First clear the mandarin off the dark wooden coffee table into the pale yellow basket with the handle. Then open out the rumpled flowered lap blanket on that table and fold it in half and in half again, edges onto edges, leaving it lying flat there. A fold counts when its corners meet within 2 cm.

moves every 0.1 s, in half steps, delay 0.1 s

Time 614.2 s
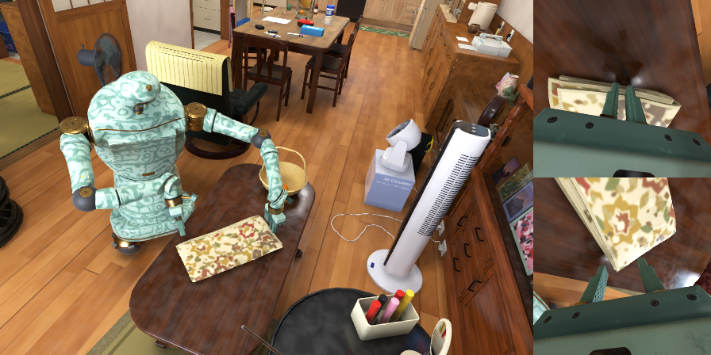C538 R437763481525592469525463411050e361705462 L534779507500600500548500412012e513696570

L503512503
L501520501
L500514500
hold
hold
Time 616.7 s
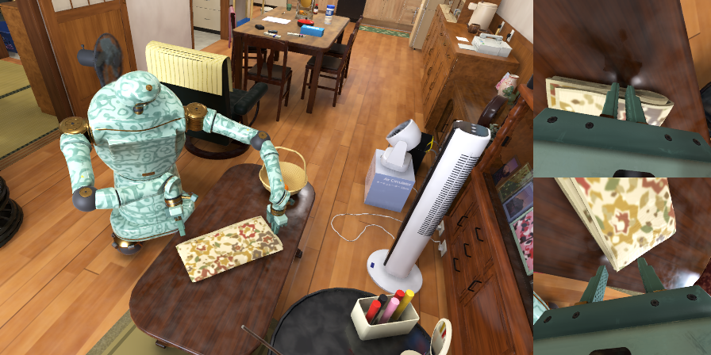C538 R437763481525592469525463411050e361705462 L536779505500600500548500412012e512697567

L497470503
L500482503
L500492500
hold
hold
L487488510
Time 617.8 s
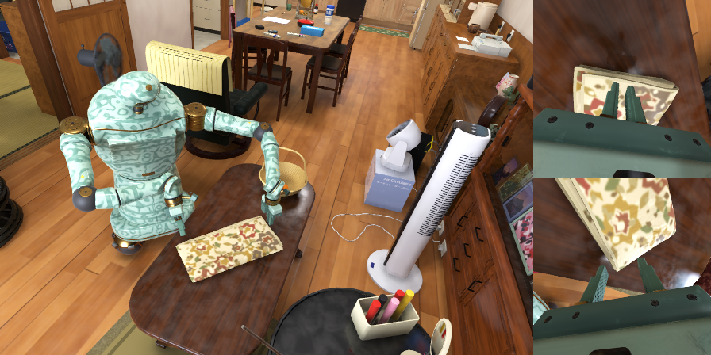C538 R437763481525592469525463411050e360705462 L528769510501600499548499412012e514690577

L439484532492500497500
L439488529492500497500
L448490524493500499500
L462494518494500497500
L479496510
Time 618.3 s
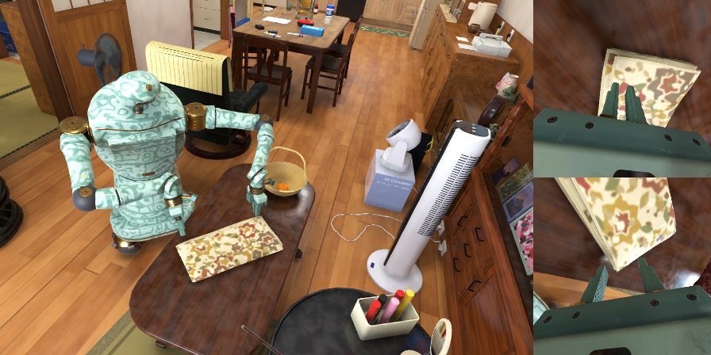C538 R437763481525592469525463411050e360705462 L513765518504600492548491413012e514687590

hold
hold
hold
L517520500506500503500
L535542499510500507500
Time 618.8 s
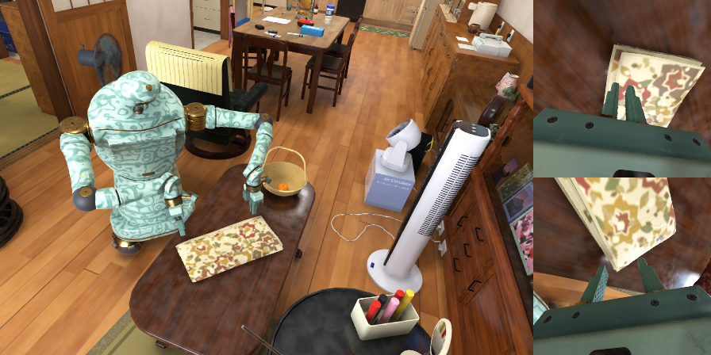C538 R437763481525592469525463411050e361705462 L510764519505599491548489413012e514687592

L541556499513500507500
L535554499511500506500
L520544500
L507532501
L501522501
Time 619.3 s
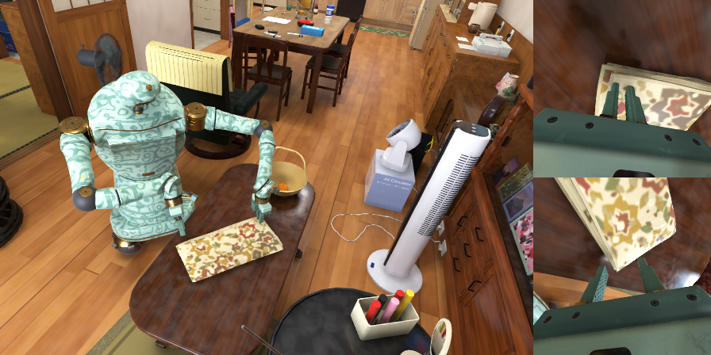C538 R437763481525592469525463411050e361705462 L519778519500600500548500412012e514692583

L499514501
L501506504
L503502506
L504502510
L507502513
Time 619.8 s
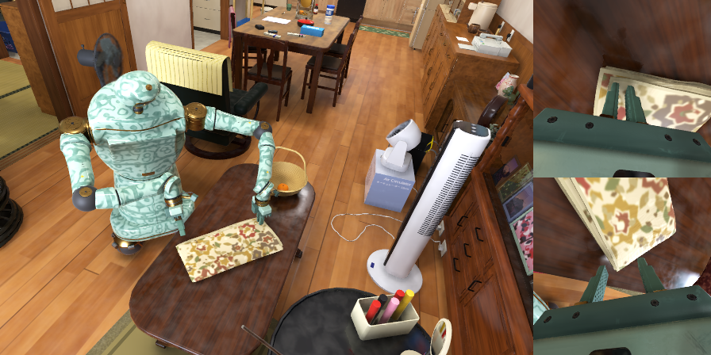C538 R437763481525592469525463411050e360705462 L519781519500600499548499412012e514693583

hold
hold
hold
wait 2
L501496504
L500490503
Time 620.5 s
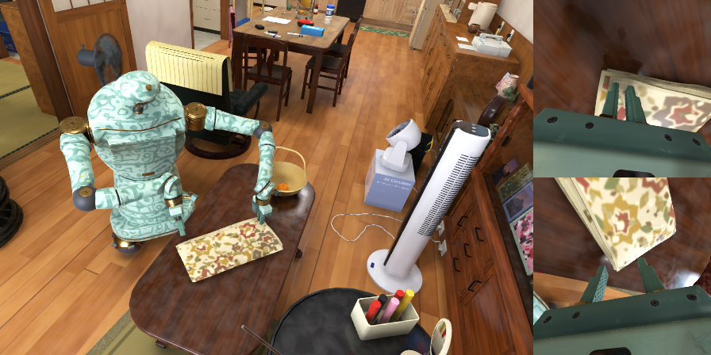C538 R437763481525592469525463411050e361705462 L520781520500600499548499412013e514693584

L499480501e503486500
L497470500
L483454500497500497500
L467442498492500494500
L456442495487500493500
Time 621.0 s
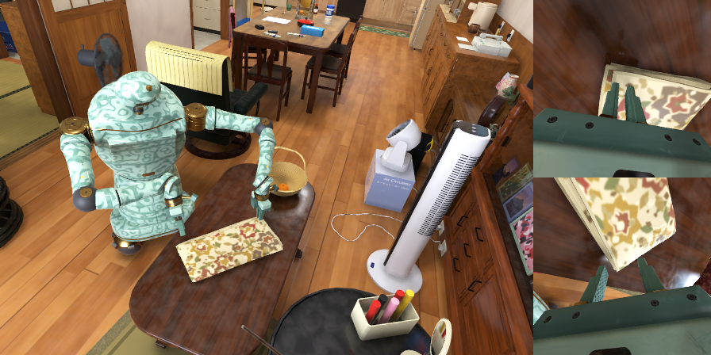C538 R437763481525592469525463411050e361705462 L517773520502600498548497412012e514690586

L456452495489500494500
L472472497492500497500
L489490500497500500500
hold
hold
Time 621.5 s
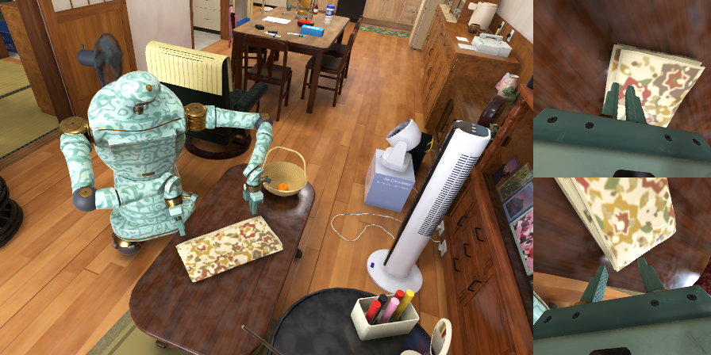C538 R437763481525592469525463411050e361705462 L510764519505599490548489413012e514687592

R491480503501500501540 L500482506500500500540
R484462504 L503464511499500499540
R473446507504500501500 L506448517496500499540
R462438507506500503500 L507440521494500497538
R448436504504500504500 L508436526496500496500
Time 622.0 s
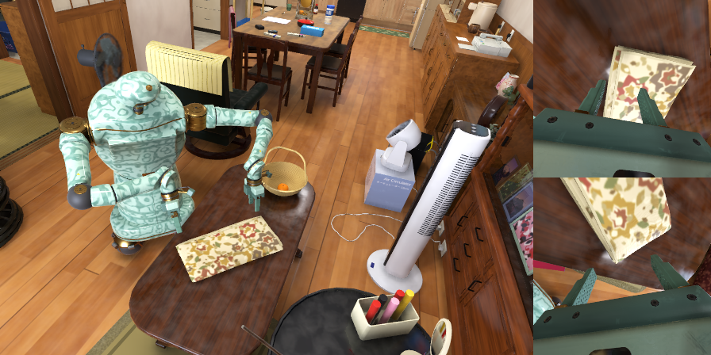C538 R433754482524593471526465410090e359701460 L511756522506599489548487413070e513685596

R434438504504500504500 L510436527497500497500
R425444504504500507500 L513440530496500499500
R418446502504500507500 L514442531496500499500
R415448502504498507500 L514444531496500499500
R418452502503500509500 L511446528496500499500
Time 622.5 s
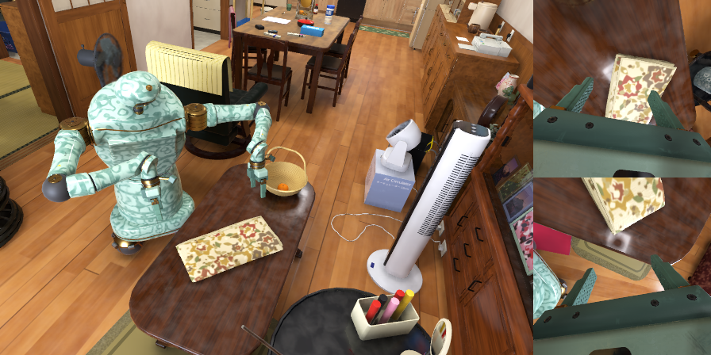C538 R414739482520594474528469409090e347687453 L514740529508598484547482414090e510681608

R432460502503500509500 L510454524497500497500
R449470503503500506500 L508464520497500497500
R470484501 L504482510
L503494503
hold
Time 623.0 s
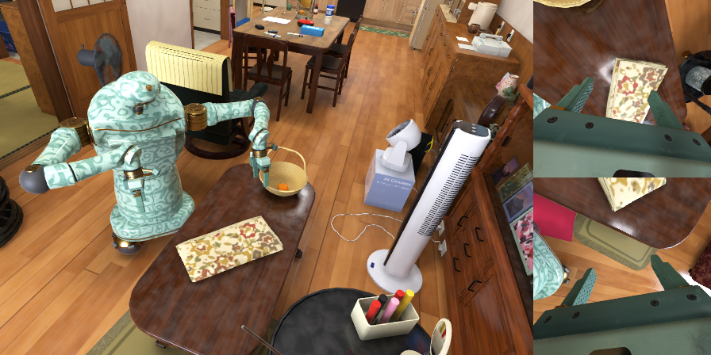C538 R400731482516596476529472409090e334677451 L516731534510598482547479414090e507679616

hold
hold
hold
hold
hold
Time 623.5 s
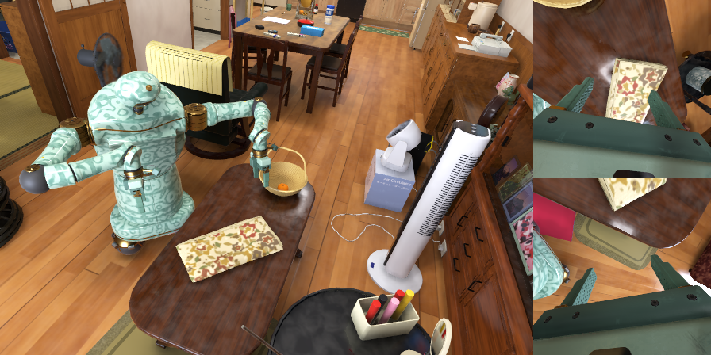C538 R400731482516596476529472409090e334676451 L516731534510598482547479414090e507679616

hold
hold
hold
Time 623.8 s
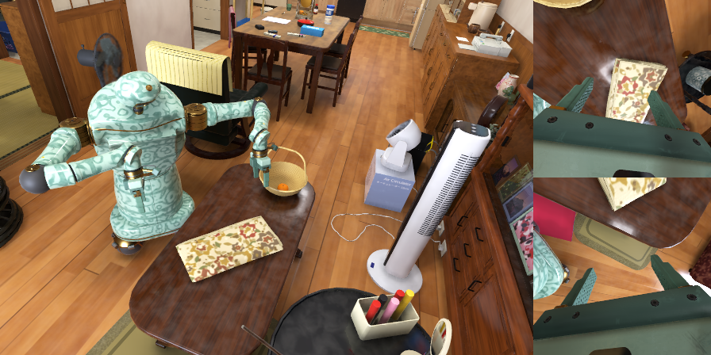C538 R400731482516596476529472409090e334676451 L516731534510598482547479414090e507679616

L499498501
done
